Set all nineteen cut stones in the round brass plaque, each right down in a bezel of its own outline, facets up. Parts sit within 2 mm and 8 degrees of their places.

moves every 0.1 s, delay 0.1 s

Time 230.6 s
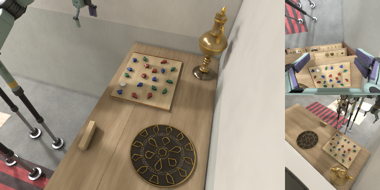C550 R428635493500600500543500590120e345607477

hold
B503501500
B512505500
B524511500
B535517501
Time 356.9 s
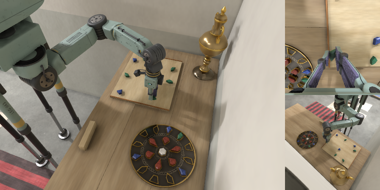C550 R515679398500600501526499596017e453626463

R491500436499477500500
R491500435499477500500
R492500436500478500500e530493459
R492500434500477500500e529491454
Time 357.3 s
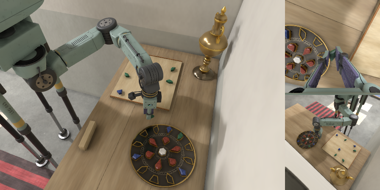C550 R511679370500600500493500600017e466623448

R491500434499477500500e526492452
R491501434499477499500e524494448
R492502435499477499500e521496446
R493506443499480499500e516499451
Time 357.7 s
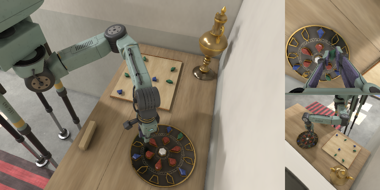C550 R507679342500600501461499592017e478620427

R493508452499483500500e511501459
R495510464499487500500
R497510474499490499500
R499510486500494499500
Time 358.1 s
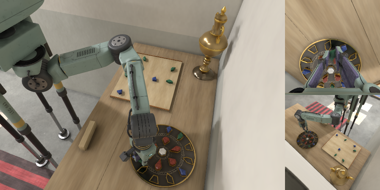C550 R504683321499600500439499579017e483620408

R499509493
R500506498
R500504499499500500500
R500502500
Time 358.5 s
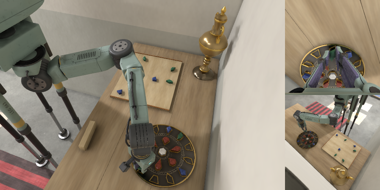C550 R504686316500600500434500576017e484622404

hold
hold
R500501500
R500503500
R500505500500501500500
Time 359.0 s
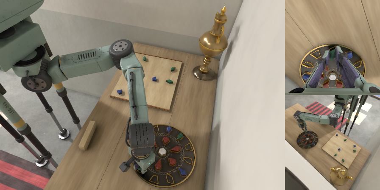C550 R504687316500600500434500575017e485622405

R500506500
R500505500
R500505500
R500505500
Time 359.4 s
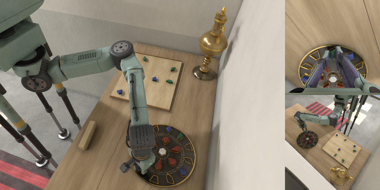C550 R504689316500600500435500576017e485623405

R500505500
R500504500
R500503500
R500502500
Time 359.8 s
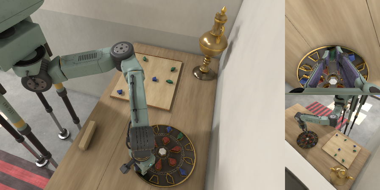C550 R504691316500600500435500576017e485625405

hold
hold
hold
R500500500500500500510
R500500500500500500507
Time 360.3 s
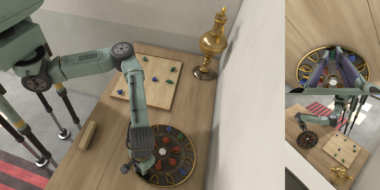C550 R504692316500600500435500576017e485625405

hold
hold
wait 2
R500496500
R500492500
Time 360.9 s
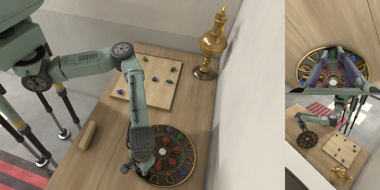C550 R504692316500600500435500576025e485625405

R500487500e499491498
R500484501501500500507e498488500
R498483506e497489506
R496484514500501500500e496491514
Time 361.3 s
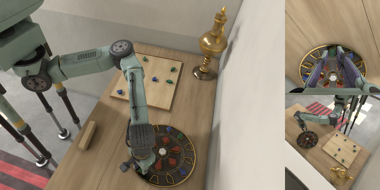C550 R504687317500600500435500576025e485622405

R493486525500503500500e493491527
R490489535500504501500
R487493546500505501500
R485495554500506500500
